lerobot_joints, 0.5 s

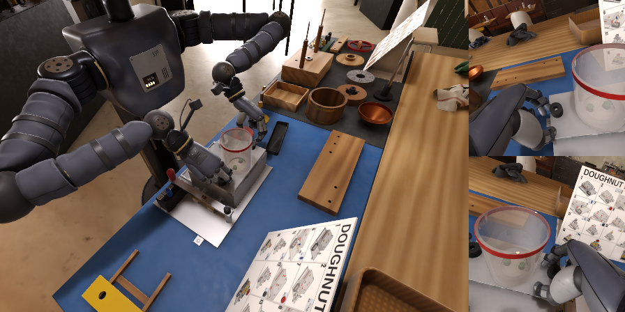R joints 78 53 -88 133 41 -71 100, 469 -100 112, 4 34 -94, 99 -10 1, 32, tips 19 26 124, 24 69 125, 8 78 127, -10 40 66, -21 39 59. L joints 90 38 -101 133 40 -84 127, 457 66 109, 11 -33 -94, -95 -32 0, 28, tips 12 -28 124, 22 -73 126, 6 -70 125, -10 -41 66, -21 -40 59. Torso joints 623. Base. Camera 760 -374 625, -43 51 -75, 80 60 -5
{"right_j1.pos": 77.8, "right_j2.pos": 52.6, "right_j3.pos": -87.8, "right_j4.pos": 132.8, "right_j5.pos": 41.0, "right_j6.pos": -71.0, "right_j7.pos": 99.6, "right_grip.pos": 34, "right_thumb_x.pos": 19.0, "right_thumb_y.pos": 26.1, "right_thumb_z.pos": 124.4, "right_index_x.pos": 23.6, "right_index_y.pos": 69.4, "right_index_z.pos": 125.3, "right_middle_x.pos": 8.1, "right_middle_y.pos": 77.5, "right_middle_z.pos": 127.4, "right_ring_x.pos": -9.9, "right_ring_y.pos": 40.1, "right_ring_z.pos": 65.8, "right_little_x.pos": -21.3, "right_little_y.pos": 39.1, "right_little_z.pos": 59.3, "left_j1.pos": 89.8, "left_j2.pos": 37.8, "left_j3.pos": -101.2, "left_j4.pos": 133.0, "left_j5.pos": 40.4, "left_j6.pos": -84.1, "left_j7.pos": 126.8, "left_grip.pos": 30, "left_thumb_x.pos": 12.5, "left_thumb_y.pos": -27.9, "left_thumb_z.pos": 123.5, "left_index_x.pos": 22.3, "left_index_y.pos": -73.0, "left_index_z.pos": 126.2, "left_middle_x.pos": 6.4, "left_middle_y.pos": -69.6, "left_middle_z.pos": 125.0, "left_ring_x.pos": -9.5, "left_ring_y.pos": -40.6, "left_ring_z.pos": 65.9, "left_little_x.pos": -21.3, "left_little_y.pos": -39.5, "left_little_z.pos": 59.4, "t1.pos": 623.3, "forward.pos": 0.0, "left.pos": 0.0, "turn_left.pos": 0.0}

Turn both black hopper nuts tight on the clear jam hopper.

{"right_j1.pos": 78.2, "right_j2.pos": 55.7, "right_j3.pos": -86.7, "right_j4.pos": 126.4, "right_j5.pos": 45.4, "right_j6.pos": -65.8, "right_j7.pos": 92.3, "right_grip.pos": 28, "right_thumb_x.pos": 15.0, "right_thumb_y.pos": 24.1, "right_thumb_z.pos": 124.4, "right_index_x.pos": 22.2, "right_index_y.pos": 64.7, "right_index_z.pos": 124.4, "right_middle_x.pos": 6.3, "right_middle_y.pos": 67.5, "right_middle_z.pos": 124.9, "right_ring_x.pos": -9.9, "right_ring_y.pos": 40.1, "right_ring_z.pos": 65.8, "right_little_x.pos": -21.0, "right_little_y.pos": 39.1, "right_little_z.pos": 59.4, "left_j1.pos": 90.3, "left_j2.pos": 34.8, "left_j3.pos": -100.2, "left_j4.pos": 123.3, "left_j5.pos": 42.9, "left_j6.pos": -78.4, "left_j7.pos": 121.7, "left_grip.pos": 29, "left_thumb_x.pos": 14.6, "left_thumb_y.pos": -25.0, "left_thumb_z.pos": 124.6, "left_index_x.pos": 23.7, "left_index_y.pos": -67.5, "left_index_z.pos": 124.7, "left_middle_x.pos": 6.0, "left_middle_y.pos": -66.8, "left_middle_z.pos": 125.4, "left_ring_x.pos": -9.5, "left_ring_y.pos": -40.6, "left_ring_z.pos": 65.9, "left_little_x.pos": -21.2, "left_little_y.pos": -39.5, "left_little_z.pos": 59.5, "t1.pos": 621.2, "forward.pos": -0.7, "left.pos": 0.0, "turn_left.pos": -0.3}
